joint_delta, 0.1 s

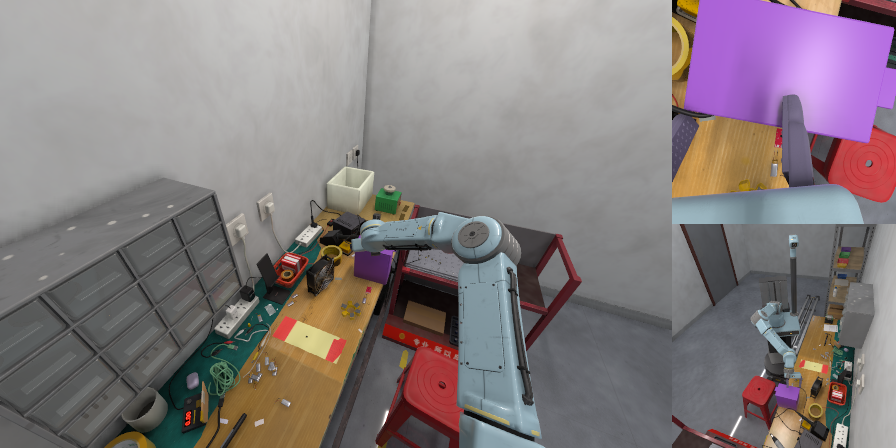R joints 21 63 50 85 89 -51 88, 770 46 929, 64 -13 -76, -1 -99 16, 72. Torso joints 554. Base. Camera 26 185 1559, 82 0 -58, 0 -100 0

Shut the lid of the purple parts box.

R504496499504514501487500 T499
